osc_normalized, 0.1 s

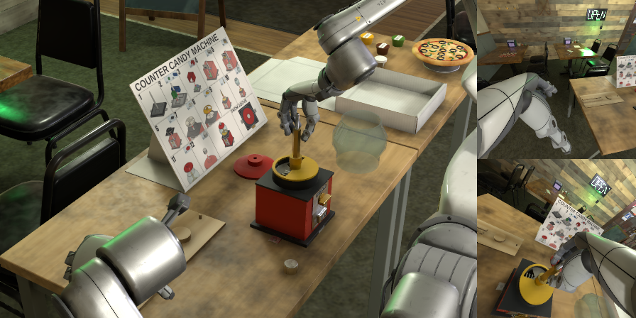R 541 -240 245, 5 1 -100, 98 -21 5, 23, tips 15 31 134, 25 71 135, 7 71 135, -11 71 131. L 443 450 392, 8 -54 -84, -99 -14 0, 104, tips 9 10 133, 25 -112 135, 6 -113 135, -11 -113 131. Base. Camera -109 1046 1092, 45 -71 -54, -85 -53 0

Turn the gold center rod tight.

[0.000, 0.000, 0.000, 0.000, 0.000, 0.000, 0.59, 0.004, 0.012, 0.000, -0.001, -0.014, 0.000, 0.000, -0.015, 0.000, 0.000, -0.017, 0.000, 0.000, 0.000, 0.000, 0.000, 0.000, 0.000, -1.00, 0.000, 0.000, 0.000, 0.000, 0.000, 0.000, 0.000, 0.000, 0.000, 0.000, 0.000, 0.000, 0.000, 0.000, 0.000]
